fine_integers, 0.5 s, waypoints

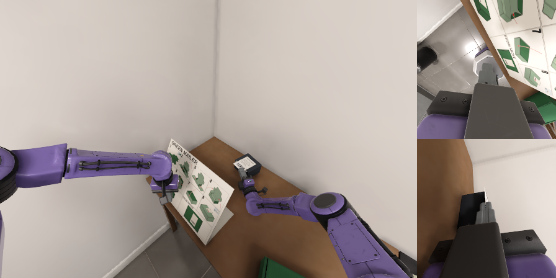R 687 -221 76, 99 11 0, 0 0 100, 0. L 479 139 181, 0 0 -100, 0 -100 0, 0. Base. Camera 136 -4 766, 78 -4 -63, -5 -100 0
68743,-22123,7560,11598,12914,12856,4,47905,13912,18150,-31396,54,37,0,0,0,0

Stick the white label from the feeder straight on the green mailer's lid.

67733,-21459,11605,11618,12930,12840,0,46804,12606,18430,-31010,4608,-83,39,-20,0,2
